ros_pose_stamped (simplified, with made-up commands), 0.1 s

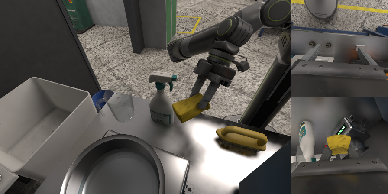R 479 -406 219, 58 -23 -78, 69 65 32, 43. L 310 321 340, 0 0 -100, 0 100 0, 110. Camera 810 -385 575, -60 -37 -72, -41 90 -12
right_pose: {position: {x: 0.4794, y: -0.4057, z: 0.2193}, orientation: {x: 0.419, y: 0.845, z: 0.026, w: 0.332}}
right_gripper: {position: 0.0433}
left_pose: {position: {x: 0.3103, y: 0.3207, z: 0.3401}, orientation: {x: 0.000, y: -1.000, z: 0.000, w: 0.001}}
left_gripper: {position: 0.1100}

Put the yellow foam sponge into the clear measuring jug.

right_pose: {position: {x: 0.4966, y: -0.4215, z: 0.2473}, orientation: {x: 0.485, y: 0.813, z: 0.042, w: 0.320}}
right_gripper: {position: 0.0413}
left_pose: {position: {x: 0.3101, y: 0.3206, z: 0.3401}, orientation: {x: 0.000, y: -1.000, z: 0.001, w: 0.000}}
